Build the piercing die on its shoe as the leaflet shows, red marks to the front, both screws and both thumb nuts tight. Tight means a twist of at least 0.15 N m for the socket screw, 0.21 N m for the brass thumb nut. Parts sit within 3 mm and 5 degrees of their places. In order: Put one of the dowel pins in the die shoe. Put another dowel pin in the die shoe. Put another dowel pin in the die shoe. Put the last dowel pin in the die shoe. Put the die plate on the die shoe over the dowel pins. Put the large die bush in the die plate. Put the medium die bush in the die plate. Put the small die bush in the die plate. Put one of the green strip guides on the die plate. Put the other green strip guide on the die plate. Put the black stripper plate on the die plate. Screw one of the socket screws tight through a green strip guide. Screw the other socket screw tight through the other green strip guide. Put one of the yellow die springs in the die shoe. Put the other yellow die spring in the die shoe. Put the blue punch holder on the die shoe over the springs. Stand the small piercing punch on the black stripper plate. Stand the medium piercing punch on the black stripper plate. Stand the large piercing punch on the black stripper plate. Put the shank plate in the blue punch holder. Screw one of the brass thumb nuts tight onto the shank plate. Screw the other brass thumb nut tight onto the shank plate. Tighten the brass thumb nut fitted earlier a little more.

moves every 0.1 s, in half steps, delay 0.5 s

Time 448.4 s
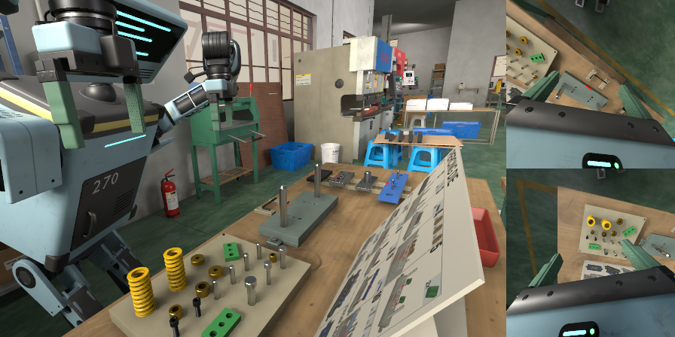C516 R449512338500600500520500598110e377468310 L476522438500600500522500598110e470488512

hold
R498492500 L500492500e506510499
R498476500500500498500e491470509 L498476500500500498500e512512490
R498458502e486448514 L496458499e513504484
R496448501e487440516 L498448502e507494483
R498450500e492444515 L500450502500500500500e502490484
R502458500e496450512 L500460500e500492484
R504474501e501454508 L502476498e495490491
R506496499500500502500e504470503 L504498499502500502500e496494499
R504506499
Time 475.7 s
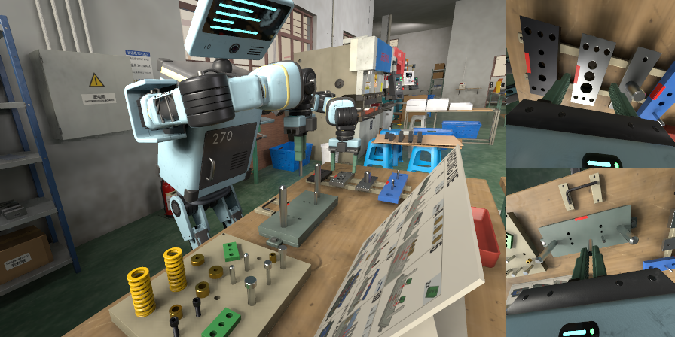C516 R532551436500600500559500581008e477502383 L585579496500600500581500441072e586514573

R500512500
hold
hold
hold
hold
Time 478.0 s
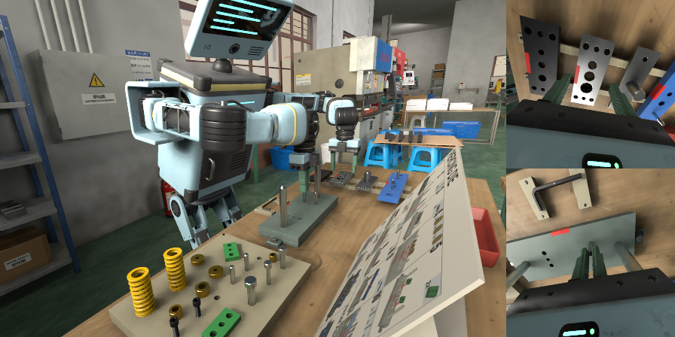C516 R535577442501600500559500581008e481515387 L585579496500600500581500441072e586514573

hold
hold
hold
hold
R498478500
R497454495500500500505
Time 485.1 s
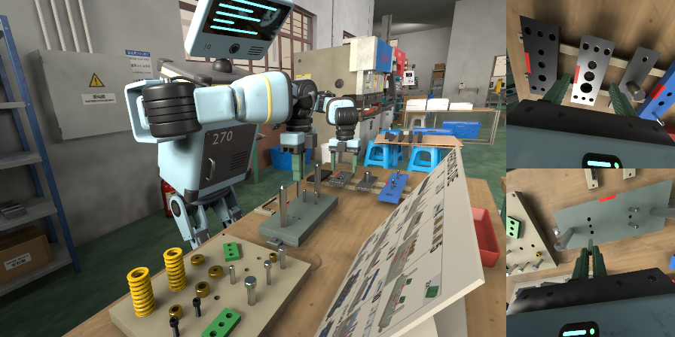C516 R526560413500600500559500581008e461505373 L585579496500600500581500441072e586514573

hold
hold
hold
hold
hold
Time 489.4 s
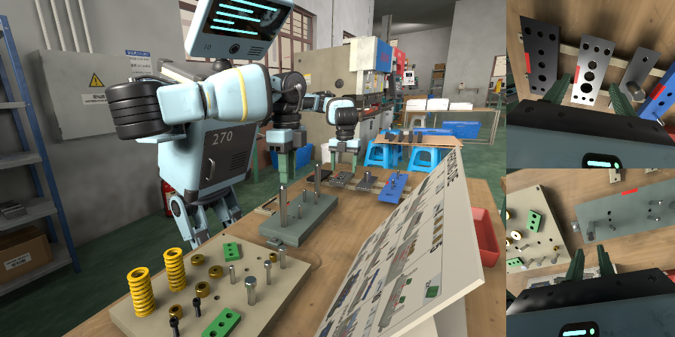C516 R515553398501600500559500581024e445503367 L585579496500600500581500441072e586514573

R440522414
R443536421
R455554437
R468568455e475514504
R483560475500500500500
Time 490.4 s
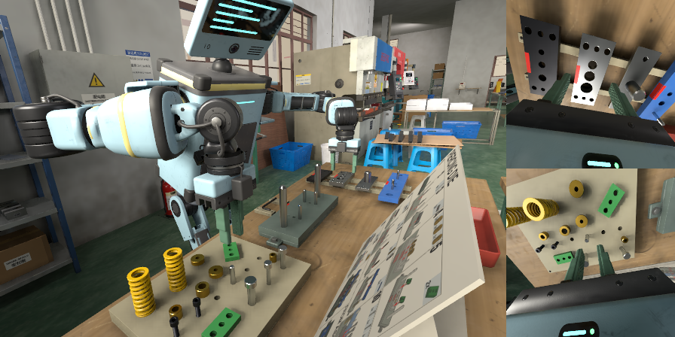C516 R484566355500600500559500581024e408509366 L585579496500600500581500441072e586514573

hold
hold
hold
R500514500
R500530500
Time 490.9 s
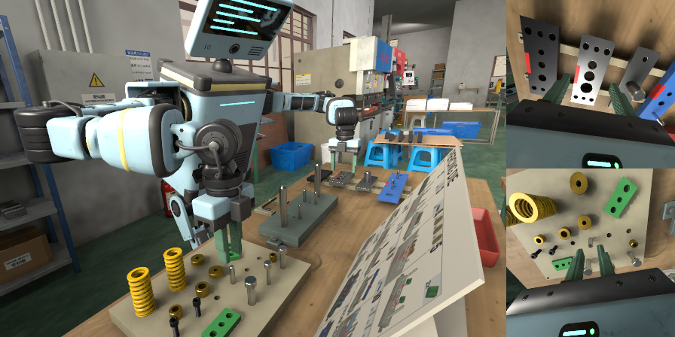C516 R483573354500600500559500581024e407511367 L585579496500600500581500441072e586514573

R500534500
R500528500
R500516500
R500508500
hold
hold
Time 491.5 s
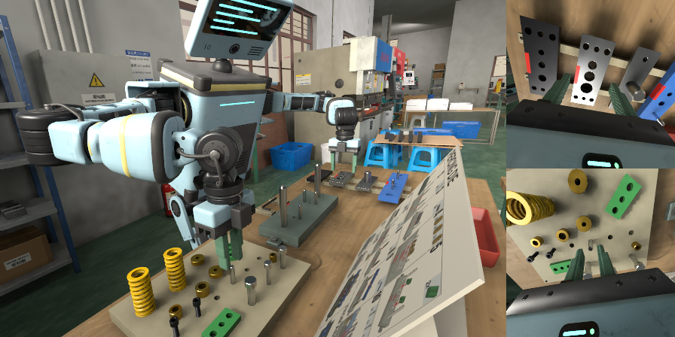C516 R483577354500600500559500581024e407512367 L585579496500600500581500441072e586514573

R500500500500500500476
hold
hold
hold
hold
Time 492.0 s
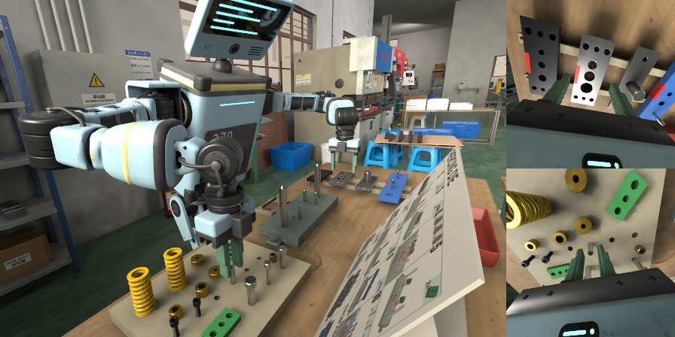C516 R483580354500600500559500581024e408513367 L585579496500600500581500441072e586514573

hold
R500478500
R500456502
R500434502
R501418506
R508408517e506466499
R516404531
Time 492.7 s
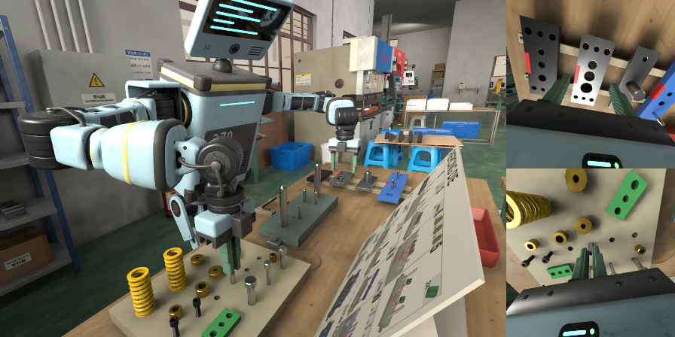C516 R483580354500600500559500581008e408513367 L585579496500600500581500441072e586514573

R526410546
R533424562
R541440575
R546458584
R551474590e561476497
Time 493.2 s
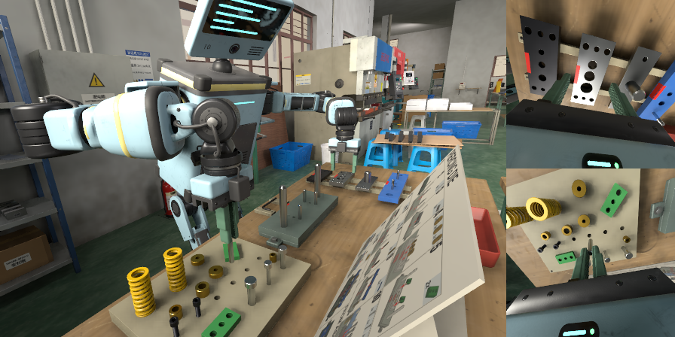C516 R484561355500600500559500581008e407507367 L585579496500600500581500441072e586514573

R553486595
R553494595500500500500
R553498593
R553502593
R551506592e581488516
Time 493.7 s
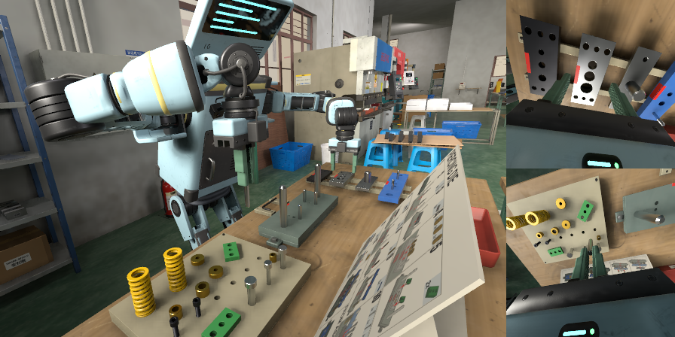C516 R494542373500600500559500581008e418501365 L585579496500600500581500441072e586514573

R548524586
R541544575
R530570555
R521584535
R512590518
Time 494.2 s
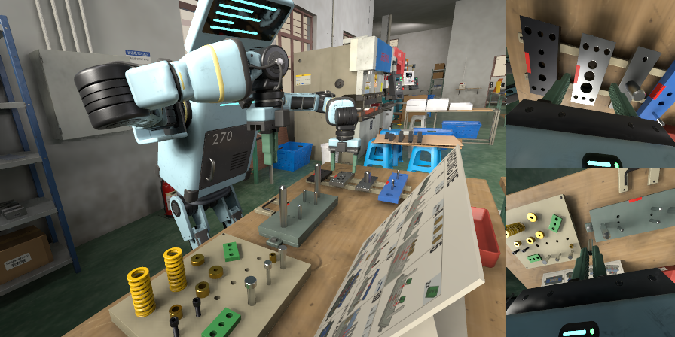C516 R508540400500600500559500581008e440497367 L585579496500600500581500441072e586514573

R507586509e508540501
R503570505
R500546500
R498526500
R500512498
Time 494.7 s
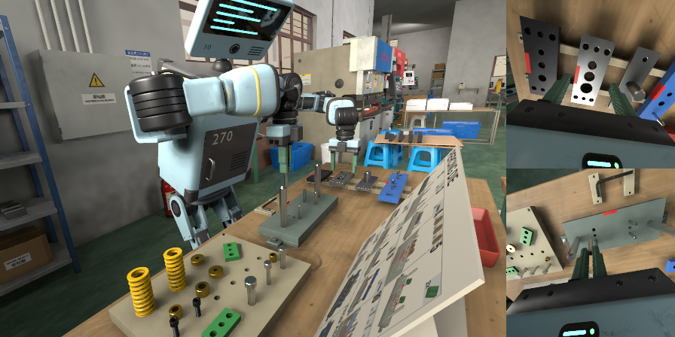C516 R518555418500600500559500581008e457502371 L585579496500600500581500441072e586514573

hold
hold
hold
hold
hold
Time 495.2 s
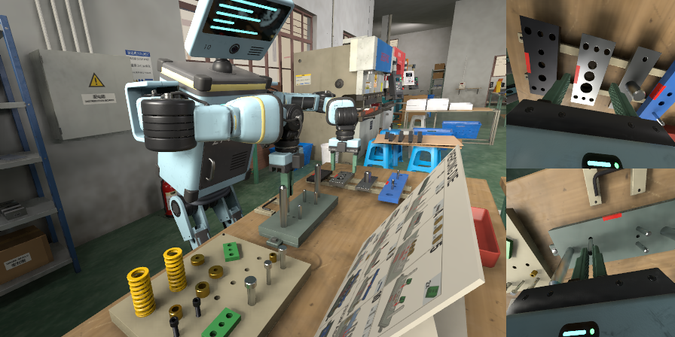C516 R519571419500600500559500581008e458510372 L585579496500600500581500441072e586514573

R500500502
R500502502
R500506502
R500510500
R500510500
R500510500
R500510500
R500510500
R500510500
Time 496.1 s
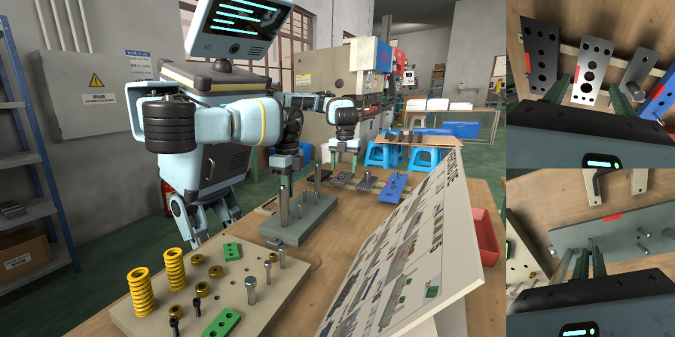C516 R519573419500600500559500581008e458511372 L585579496500600500581500441072e586514573

R500510500
R500512500
R500512500
R500508500
hold
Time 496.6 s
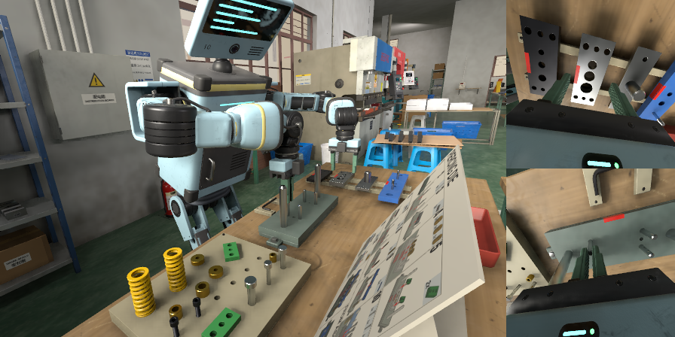C516 R519575419500600500559500581008e458512372 L585579496500600500581500441072e586514573

hold
R500500500500500500514 L498512502
R500500500500500500511 L496524501500502500500
L496530499
L498528500
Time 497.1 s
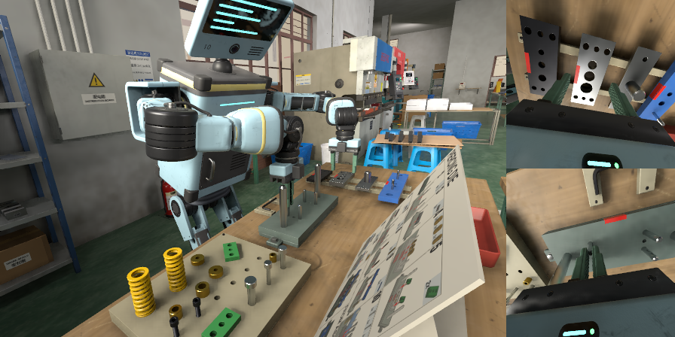C516 R519578419500600500559500581008e458514372 L585579496500600500581500441072e586514573

L498526500
L500522500
L500514500
L500506500
L500502500
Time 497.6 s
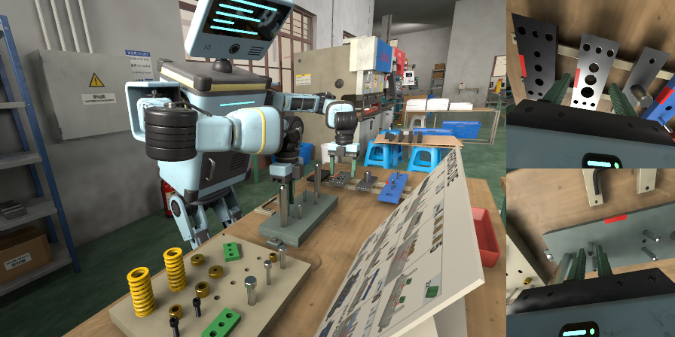C516 R519578419500600500559500581019e458514372 L584584496500600500580500440072e586515573

L500500500502500500460
L500500500502500500460
L500500500500500500460
L500500500500500500490
L500500500500500500490
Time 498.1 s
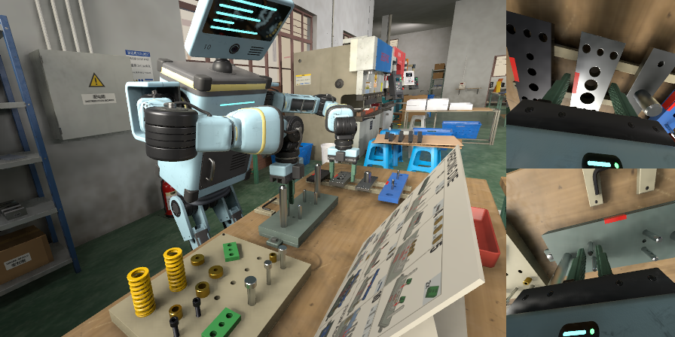C516 R519578419500600500559500581019e458514372 L584589496500600500580500440072e586517572

L500500500500500500490
hold
hold
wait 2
R500480500 L500480500
R500456500 L500454500
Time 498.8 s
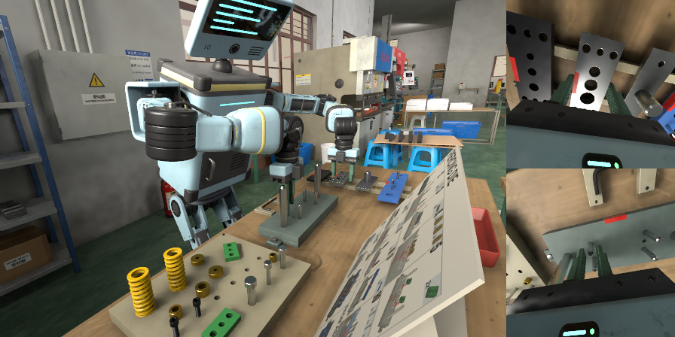C516 R519578419500600500559500581019e458514372 L584589496500600501580501440058e586517572

R496430497e496456497 L497420493
R491414493500500500515 L488398486
R483410479 L478394470
R471422463 L466404457e516466460
R456454439 L454418441e520468436
R445486423 L446432429e520472420
R440502416 L439450422e517478410
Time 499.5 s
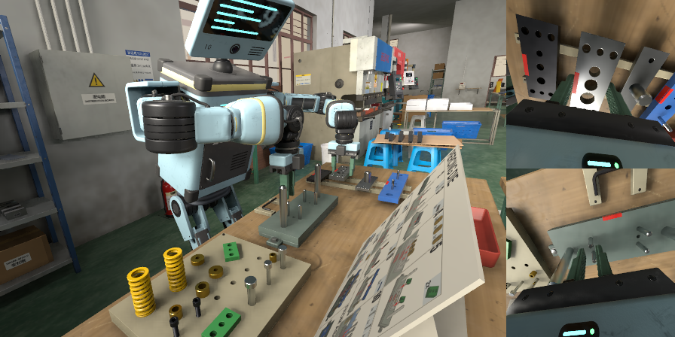C516 R519569419500600500559500581019e458509372 L584580496499600501580501440058e586515572

R440502414 L435462418e511482399
R440500416 L434474415e504486393
R440500416 L434484415e496488392
R442502417 L434490415e489492395
R442504417 L434494415e481490396
